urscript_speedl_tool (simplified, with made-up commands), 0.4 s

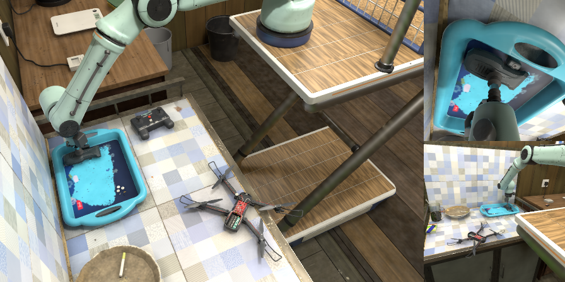R -411 804 687, 1 100 0, 43 0 90, 0. Camera 1533, 0 74 67, 100 0 0

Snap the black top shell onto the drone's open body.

speedl(in_tool([-0.001, 0.000, 0.022, 0.00, 0.00, 0.00]), a=5)
rq_move(255)
